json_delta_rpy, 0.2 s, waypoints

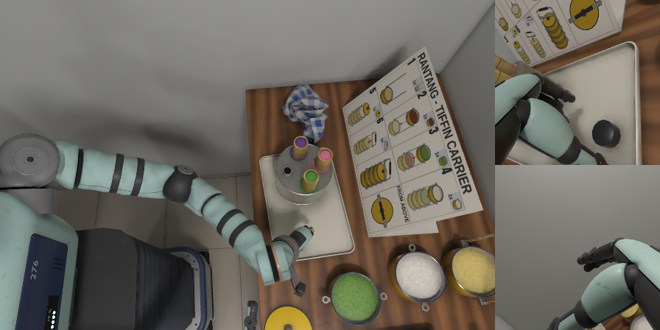R 521 -84 1268, 54 84 10, 84 -55 5, 81, tips 13 -10 103, 18 89 104, 3 90 105. L 596 74 865, 0 0 -100, -72 -69 0, 60, tips 13 10 103, 13 -88 104, 5 -37 63. Base. Camera 504 -42 1707, -2 39 -92, 99 -9 -7

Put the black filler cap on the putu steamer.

{"right": {"position": {"x": 0.0, "y": 0.1, "z": 0.0}, "rotation": {"roll": -0.1, "pitch": -0.1, "yaw": 0.0}}, "left": {"position": {"x": 0.6, "y": 0.8, "z": -4.4}, "grip": 0.53, "thumb": {"thumb_x": 0.0, "thumb_y": -12.7, "thumb_z": 1.2}, "index": {"index_x": 0.0, "index_y": 12.0, "index_z": 1.2}, "middle": {"middle_x": -0.1, "middle_y": 0.0, "middle_z": -0.5}}, "base": {"forward": 0.1, "left": 0.0, "turn_left": 0.0}}
